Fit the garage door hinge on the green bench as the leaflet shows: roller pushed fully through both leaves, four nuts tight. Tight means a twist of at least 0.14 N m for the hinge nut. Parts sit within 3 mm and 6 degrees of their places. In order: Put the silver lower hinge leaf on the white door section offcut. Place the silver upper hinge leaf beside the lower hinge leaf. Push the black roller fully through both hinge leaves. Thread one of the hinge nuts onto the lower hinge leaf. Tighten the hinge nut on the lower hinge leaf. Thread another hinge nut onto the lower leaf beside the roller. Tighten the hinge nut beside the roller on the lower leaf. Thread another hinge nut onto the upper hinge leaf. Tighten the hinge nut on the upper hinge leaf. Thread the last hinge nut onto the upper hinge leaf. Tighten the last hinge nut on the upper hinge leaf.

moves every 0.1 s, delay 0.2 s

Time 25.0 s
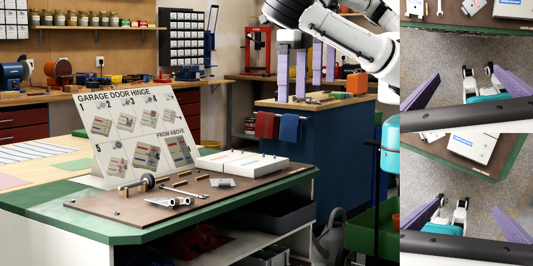C510 R590535678500600500546500589128e644480729 L558541621500600500546500589128e543484548

hold
B500500502
B500500509
B500500518
B500500527
B500500535
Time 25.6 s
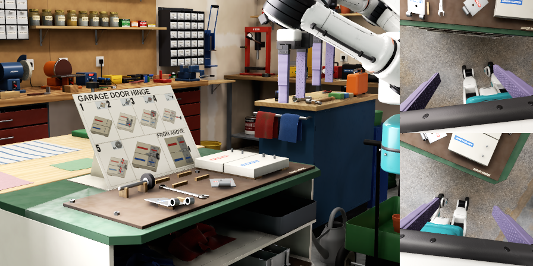C510 R589535676500600499544500590128e642481729 L558541619500600500544500590128e544484547

L500500499 B501500543
R499500499 B501500550
R499500499 B501500557
B500500563
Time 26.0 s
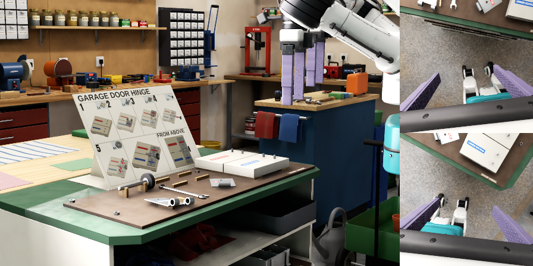C510 R581535669500600500533500594128e629480727 L557541608500600500533500594128e551485536

B500500568
B501500572
L500500499 B501500576
B501500578
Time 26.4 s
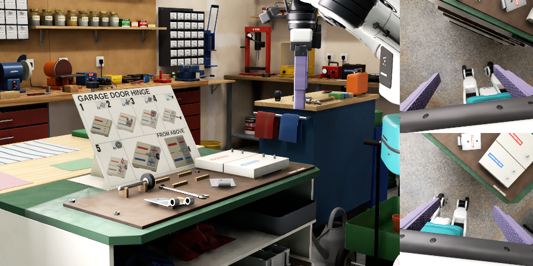C510 R569535653500600500514500599128e606480721 L558541590500600500514500599128e566485518

R500500499 B501500579
B501500580
B500500580
B500500578
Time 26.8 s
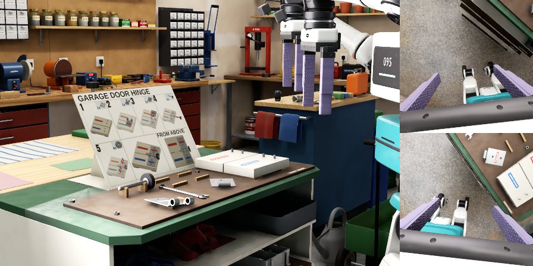C510 R560535632501600500489500599128e580480707 L565541568500600500489500599128e589485501

B501500575
B501500571
B501500567
B501500562
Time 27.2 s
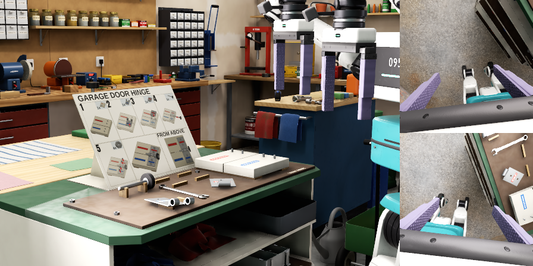C510 R556535610501600500466500594128e557480687 L576541549500600500466500594128e616485489

B500500556
R500500501 B500500549
B500500541
L499500501 B501500534
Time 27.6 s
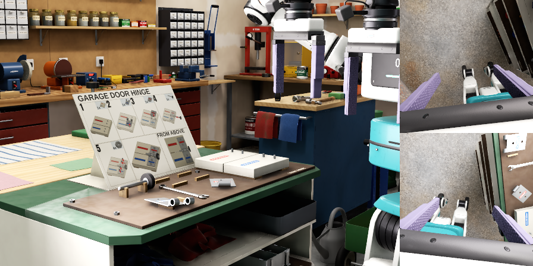C510 R557535591501600500448500585128e541480664 L589541535500600500448500585128e644485485

B501500526
B500500517
R500500501 B500500508
B504500503
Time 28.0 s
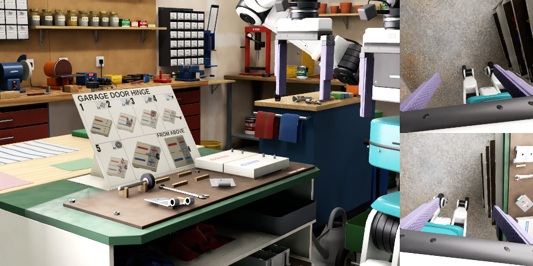C510 R558535584501600500441500581128e537480656 L595541531500600500441500581128e652485484

B513500506
B525501513
R498501498 L498501498 B536501519
B546501523
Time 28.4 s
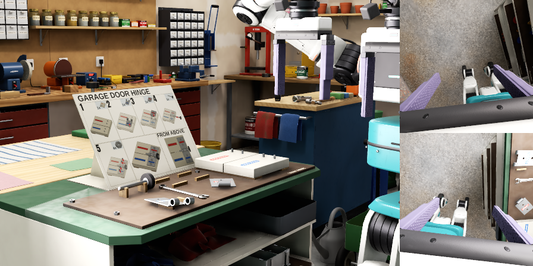C510 R555535579500600500439500579128e531480649 L593541526500600500439500579128e652485481

B554501527
B559502531
B562502533
B564502533
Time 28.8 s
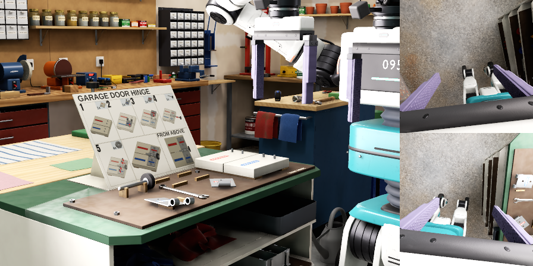C510 R541535560500600500434500575128e516480632 L583541510500600500434500575128e646484472

B563502532
L500500500 B559502531
B553501528
B546501524
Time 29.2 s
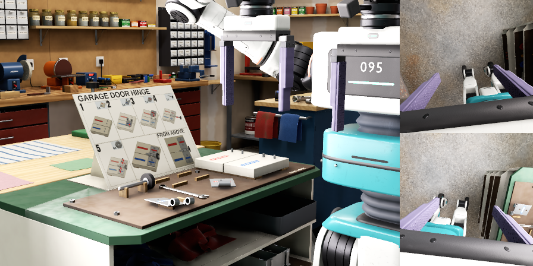C510 R525535531501600500426500568128e492480601 L571541486500600500426500568128e638485454

B537501519
B526500514
B515500508
B505500501
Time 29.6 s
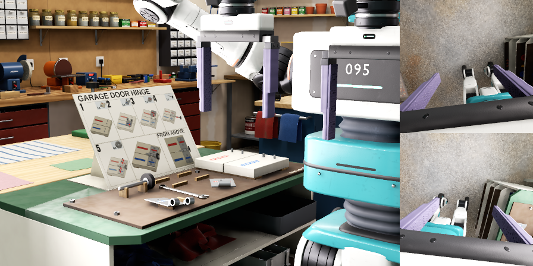C510 R515535511501600501422500562128e477481575 L564541468500600500422500562128e634485441

B501500493
B502500484
L499500500 B505500475
B507500466
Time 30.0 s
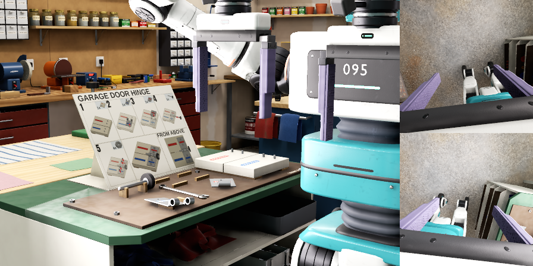C510 R514535510500600500422500563128e474481572 L563541467500600500422500563128e632485438

R499500500 B509500458
L499500501 B511499451
R499500501 B512499444
B513499437
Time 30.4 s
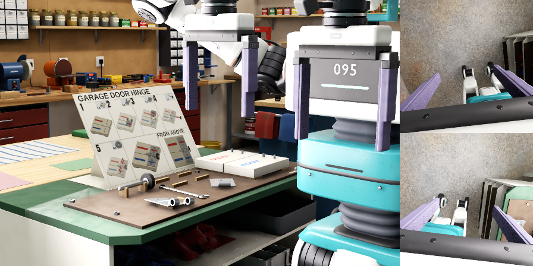C510 R507535517500600500430500571128e475481582 L551541469500600500430500571128e618485433

B514499432
B515499428
B516499424
B516499422
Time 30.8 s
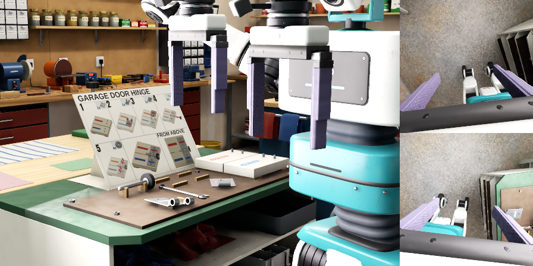C510 R497535531500600500445500584128e478481601 L530541475500600500445500584128e590484427

B516499421
B516499421
B516499421
B516499423
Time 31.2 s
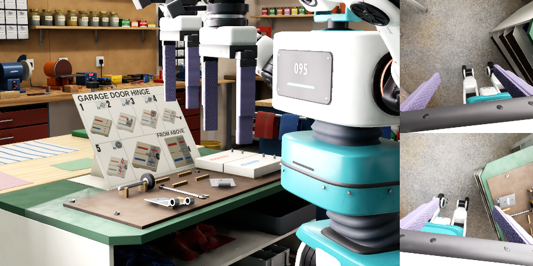C510 R489535550500600500467500595128e487481622 L508541488500600500467500594128e555484427

B515499426
B514499431
B513499436
B512499441
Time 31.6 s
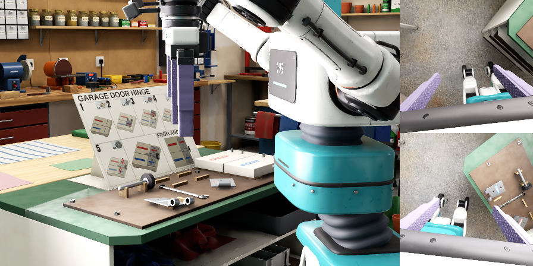C510 R486535573500600500493500600128e505481645 L488541508500600500493500600128e513484438

B511500448
B509500455
B507500463
B506500472
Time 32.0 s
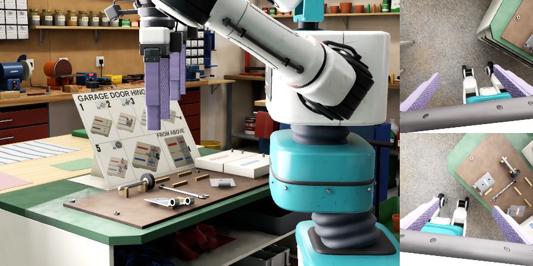C510 R487535586500600499508501600128e515481653 L479541521500600500508500600128e496484447

R500500499 B504500481
L500500499 B502500490
hold
hold
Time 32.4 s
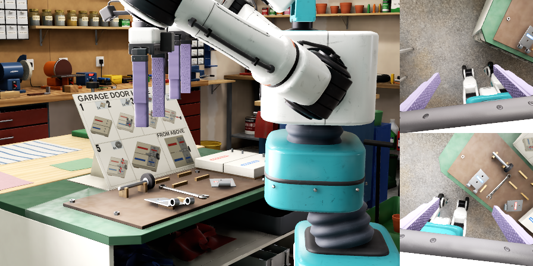C510 R488535592500600500516500599128e523481657 L476541529500600500515500599128e485484454

hold
hold
R500507501500490500460 L505500490
R500516502499480501460 L511500479
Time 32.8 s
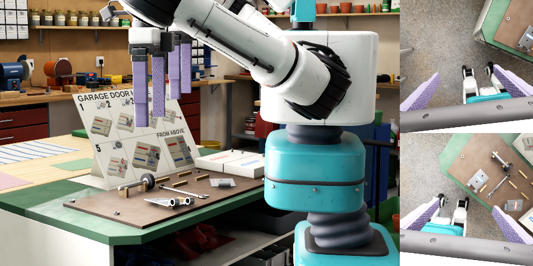C510 R488535592500600500516500599128e523481658 L476541528500600500516500599128e484484455

R500524503499470502460 L516500468
R501528505499463502500 L519500460
R501531505499460502460e501522513 L521500457
R501531504499459503479e503520512 L521500459
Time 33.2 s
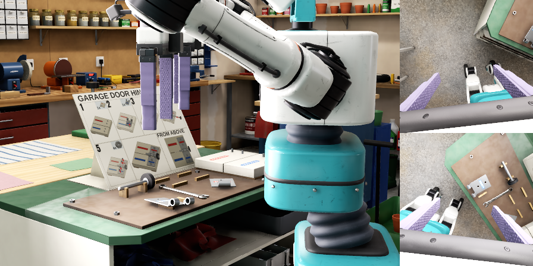C510 R488545594499600498472502596103e522489662 L482541515500600500515500599128e491488442

R501531504499459504500 L517500468
R501531505500459504500 L511500478
R500531506500459504500 L505500488
R500531505500459504500
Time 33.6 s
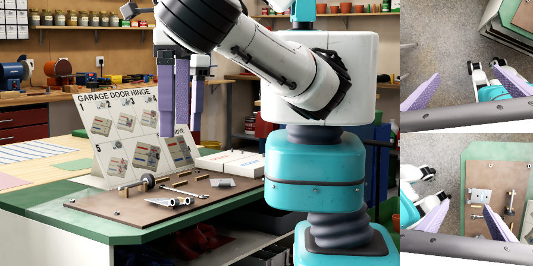C510 R489557595496600495426501567082e523496666 L489541502499600501515499599128e499492430

R501532505501459504500e506518508
R501532505501459505500e508516508
R501531504501459505500e508517508
R501531504501459506500e508517506
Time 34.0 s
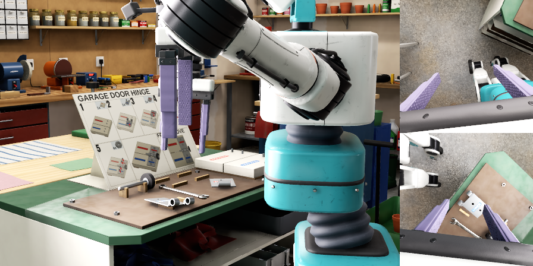C510 R489572598494600492401495510082e525506670 L490541500500600500516500599128e501494428

R500531505502460506500
R500528505502462506500
R501523504501469504500
R501516502501478503500
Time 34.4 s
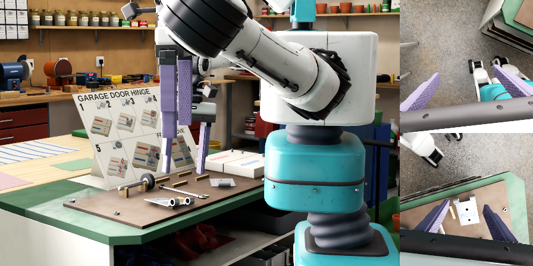C510 R489585600491599490414487450082e528514673 L490541500500600500516500599128e501494428

R500508501501489502500
R500502501500497501500
hold
R500500500
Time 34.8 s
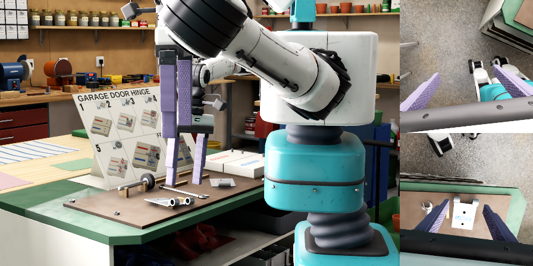C510 R490591600490599488432485428082e530518675 L490541500500600500516500599128e501494428

R500501499
R499509499499500501500
R499517499
R498518499499500501500
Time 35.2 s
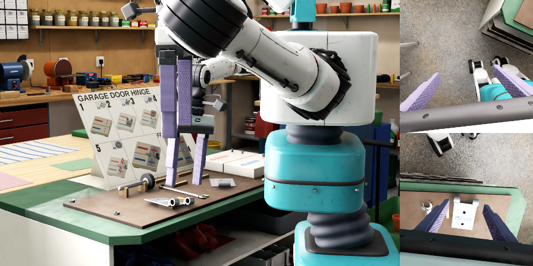C510 R489593600490599487432484429082e531519675 L490541500500600500516500599128e501494428

R498516498
R498515498
R499513498
R499508499
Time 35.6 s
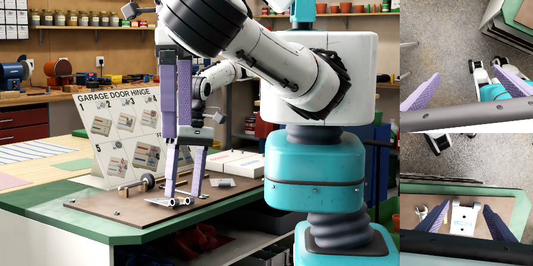C510 R489600600489598487432483429082e531521675 L490541500500600500516500599128e501494428

hold
R500500500
R500500500500500500460
R500500500500500500460
R500500500500500500460
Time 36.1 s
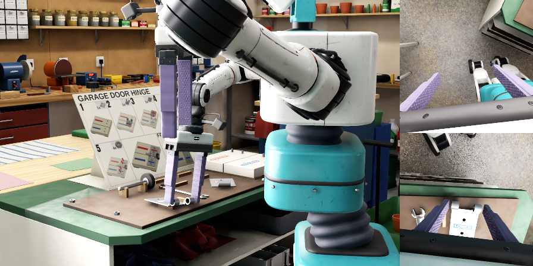C510 R488603599489598487432483429082e530523674 L490541500500600500516500599128e501494428

hold
R500500500500500500460
R500500500500500500490
R500500500500500500490
R500500500500500500490
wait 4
R500485500e501491501
R500470500e503484502 Le500499501
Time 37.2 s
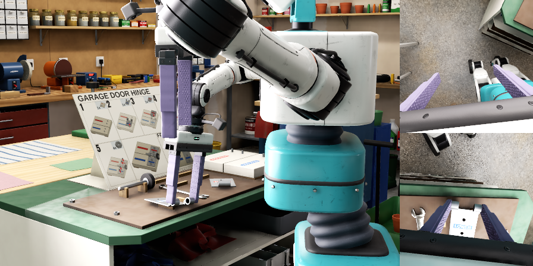C510 R488603599489598487432483429070e530523674 L490541500500600500516500599128e501494428

R500461501500501501500e505482502 L501500500
R502460504500503500500
R506467514499510498500
R512479525499518497500
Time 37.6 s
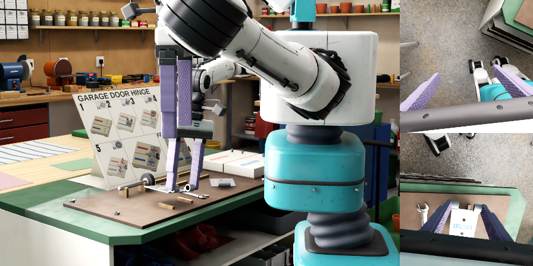C510 R489589600488598486431482430070e532516675 L490541500500600500516500599128e501493428

R516490535499525496500
R519498541498530495500
R520500544498532495500
R520500544499532495500
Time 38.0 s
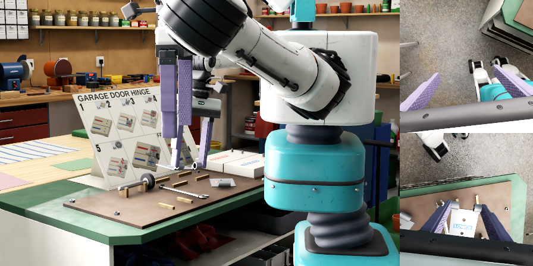C510 R493582610489599487415484450070e544515680 L490541500500600500516500599128e501493428

R520500544500531495500
R520500545500531495500
R520500545499532495500
R520500544499532496500
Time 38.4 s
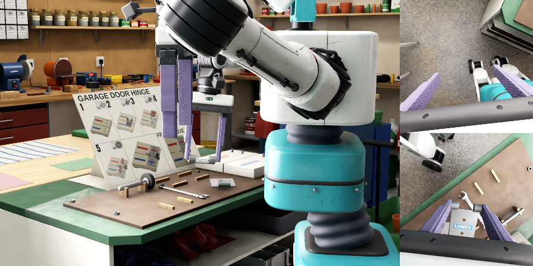C510 R502582629491599489401491496070e567519683 L490541500500600500516500599128e501493428

R520500544500532496500e536508490
R520499544500532495500e530509491
R519499544500532496500e526508490
R520500544501532496500
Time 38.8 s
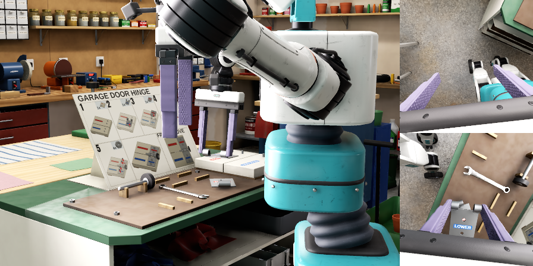C510 R512582651493599491414498550070e590523678 L490541500500600500516500599128e501494428

R520500544501531496500
R520500544501531497500
R519499544501532497500
R520499544501532497500
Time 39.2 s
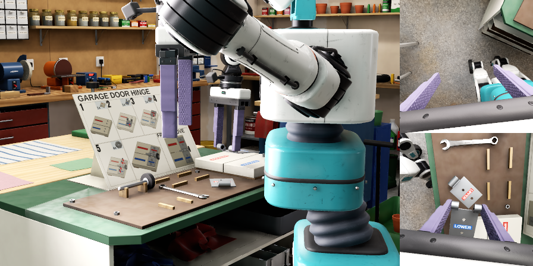C510 R520582669495600493443502582070e598524675 L490541500500600500516500599128e501493428

R520500544501532497500e507503496
R520499544501532497500
R520499544501532497500
R520500544502532498500
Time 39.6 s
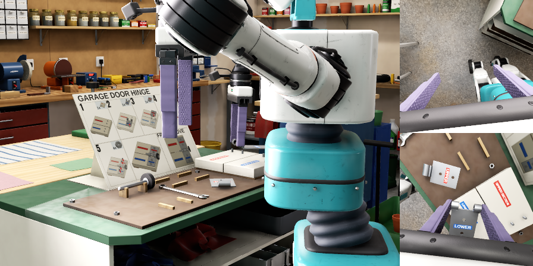C510 R530582691497600496496504600070e604525672 L490541500500600500516500599128e501493428

R519500543502531498500
R518500541502529498500e495499503
R514504533502524498500e493502504
R510509524501517499500
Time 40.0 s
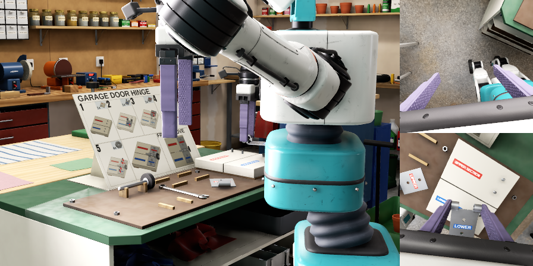C510 R538582708498600498538502592070e604524672 L490541500500600500516500599128e501493428

R506516515501510499500
R503520507501505499500
R501513502
hold
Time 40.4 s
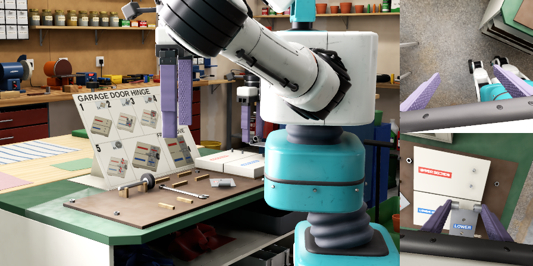C510 R543588720500600500563500578070e602524673 L490541500500600500516500599128e501494428

R500500499
hold
R500500500499500500500
R500503500
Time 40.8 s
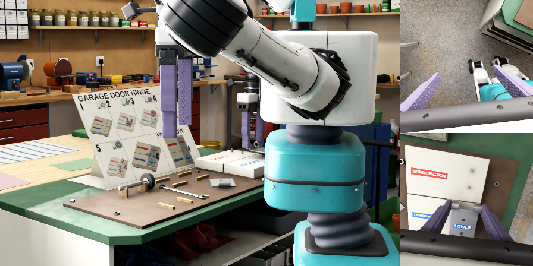C510 R543590720500600501564499577070e602524673 L490541500500600500516500599128e501494428

R500506500
R500507500
R500507500
R500508500
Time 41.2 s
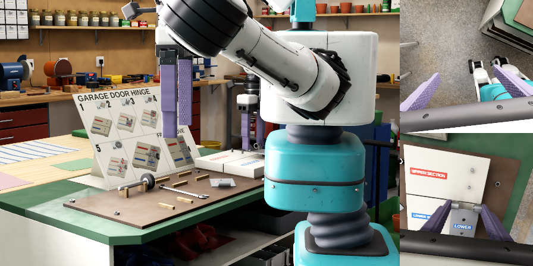C510 R543592720500600500564500577070e602524673 L490541500500600500516500599128e501494428

R500508500
hold
R501502500
hold
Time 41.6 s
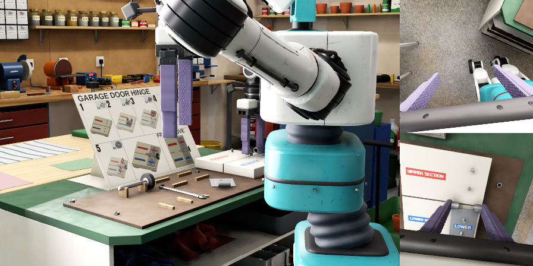C510 R543595720500600500564500577070e601524673 L490541500500600500516500599128e501493428

hold
R501502500500501500512
hold
hold
R500501500
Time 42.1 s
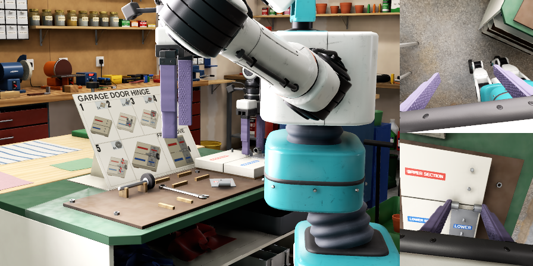C510 R543596720501600501564499577082e602524673 L490541500500600500516500599128e501494428

R500493499
R500480500
R499471496500498500500
R495469487499496500500e503502498
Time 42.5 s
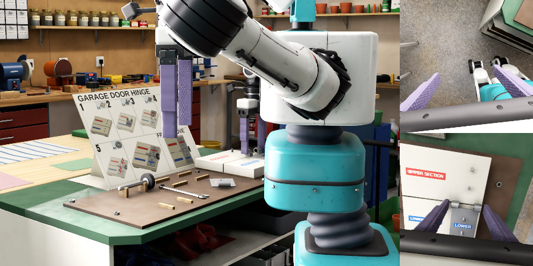C510 R543594720500600500564500577082e602524673 L490541500500600500516500599128e501494428

R490476474499492500460e503504498
R485489461500488500460
R482497452500486500460
R481500447499485500460
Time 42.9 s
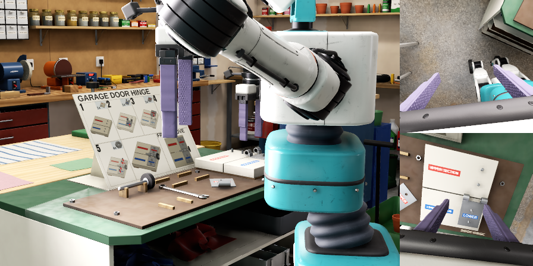C510 R540582712500600500557500582082e603524672 L490541500500600500516500599128e501493428

R481501446499484500500e497501501
R480501447499484500500e495502503
R480500447499484500500e489500506
R480500446499484500500e486498508
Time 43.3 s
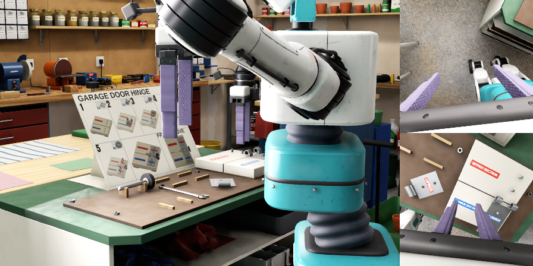C510 R531582686500600501533499594042e604524672 L490541500500600500516500599128e501493428

R480501446499484500500e481497510
R479501446499484500500e473496513
R481504450499485500500
R485511458498487500500
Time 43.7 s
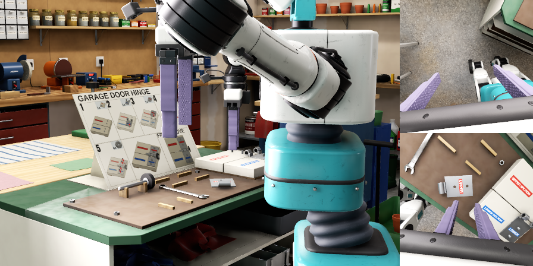C510 R523582665500600501512499599038e598524675 L490541500500600500516500599128e501493428

R489517470498491500500
R494523485499495500500
R498520494
hold
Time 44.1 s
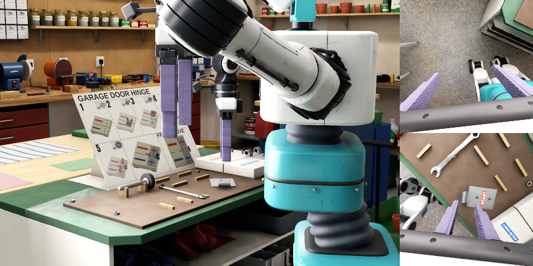C510 R517588649501600500495500600038e586521680 L490541500500600500516500599128e501493428

hold
R499500500
hold
R500506500
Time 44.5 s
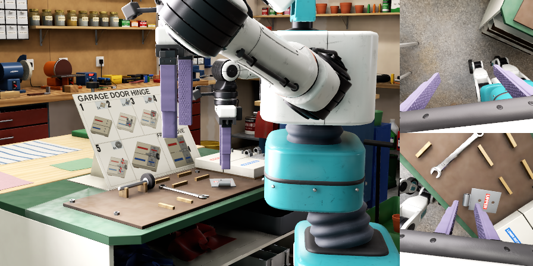C510 R517591649500600500495500600038e585521680 L490541500500600500516500599128e501493428

R500516500
R499522501
R499520501
R499517500
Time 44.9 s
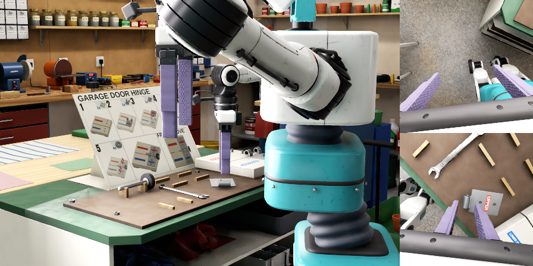C510 R517597649500600500495500600038e584521680 L490541500500600500516500599128e501493428

R500516500
R500511500
R500505500
hold
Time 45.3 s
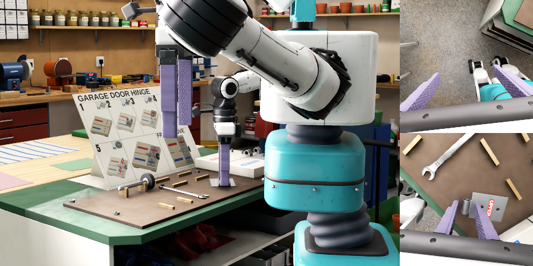C510 R516604649500600500495500600038e583521681 L490541500500600500516500599128e501493428

hold
R500500500500500500462
hold
hold
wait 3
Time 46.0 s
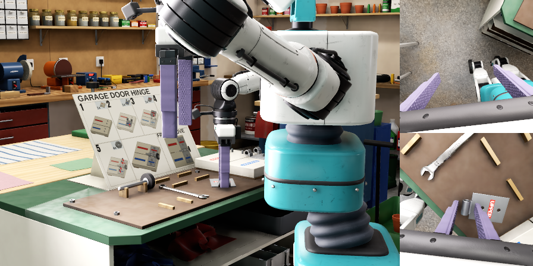C510 R516604649500600500495500600030e582521681 L490541500500600500516500599128e501493428

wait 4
R500486500
R500472500
R500463500
R501460502e507503498
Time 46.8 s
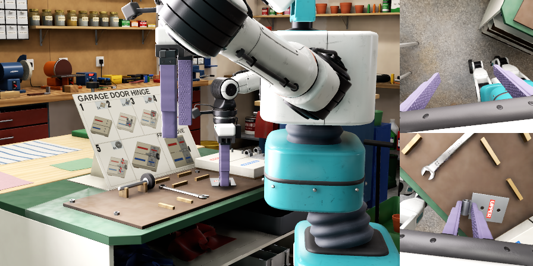C510 R516600649500600500495500600022e584521680 L490541500500600500516500599128e501493428

R504464511501497500500e510505497
R508472522501493499500
R514485536501488498500
R517495547502484498500
